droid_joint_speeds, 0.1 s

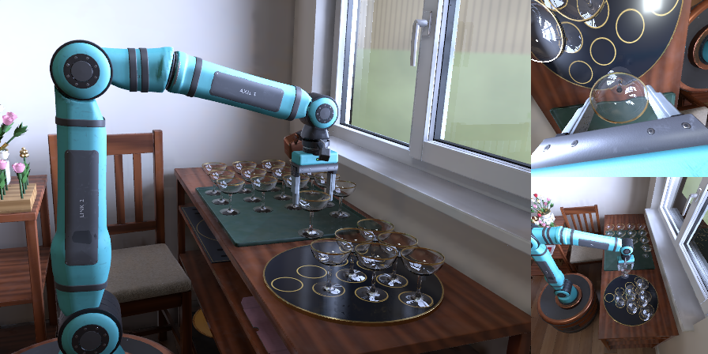R joints -34 -3 108 0 75 -95, 523 313 918, 0 1 -100, -78 -63 0, 86. Base. Camera 743 -934 1295, -26 93 -25, 96 28 3

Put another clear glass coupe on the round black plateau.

[0.38, -0.12, 0.16, -0.07, -0.04, -0.98, 0.25, 0.000, 0.000, 0.00]
